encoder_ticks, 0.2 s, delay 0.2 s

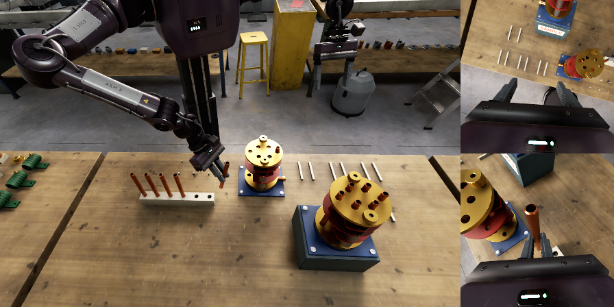R joints 81 53 -121 113 -18 -30 -80, 489 -132 133, 51 29 -81, 49 -87 0, 13. L joints 123 73 -116 123 -70 -1 -60, 478 269 349, 37 -13 -92, -34 -94 0, 82. Torso joints 917. Base. Camera 898 -288 736, -61 28 -75, 46 89 -4
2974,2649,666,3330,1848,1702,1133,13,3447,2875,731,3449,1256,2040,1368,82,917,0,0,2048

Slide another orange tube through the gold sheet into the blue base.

2896,2665,684,3388,1961,1419,1255,0,3446,2874,731,3448,1256,2039,1367,82,917,0,0,2048
